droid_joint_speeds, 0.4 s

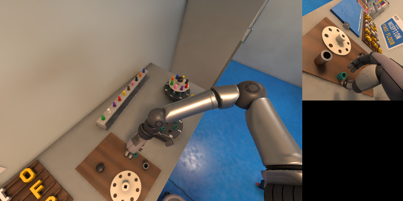R joints 107 56 56 107 -64 -36 -37, 468 -101 49, 0 0 -100, 34 94 0, 27, tips 12 19 105, 20 59 105, 5 59 105, -8 34 55. Torso joints 772. Base. Camera 354 31 630, 30 -54 -79, -82 -57 8

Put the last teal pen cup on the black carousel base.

[-0.05, -0.02, -0.02, -0.03, 0.00, 0.06, -0.03, 0.65, 0.000, 0.000, 0.000, 0.000, 0.000, 0.000, 0.000, 0.000, 0.000, 0.000, 0.000, 0.000, 0.000, 0.000, 0.000, 0.000]
